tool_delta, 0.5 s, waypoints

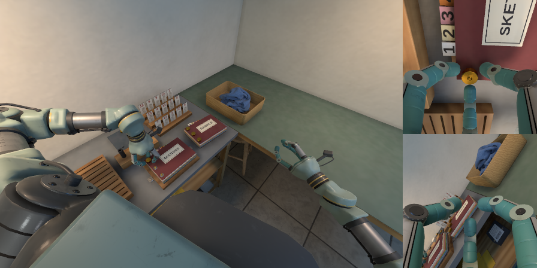R 332 505 383, -39 2 92, 10 99 2, 26, tips 0 -21 146, 18 10 146, -18 11 146. L -231 577 363, 0 100 -1, 98 0 -22, 31, tips 0 23 147, 20 -12 147, -20 -12 147. Base. Head 28 48. Camera 646, 0 75 66, 100 0 0

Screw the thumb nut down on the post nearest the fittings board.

R500500500500500500501t500499499i500500500m500500500 L499500500500500500474t500491500i492505499m508505499 B500500500 E500500
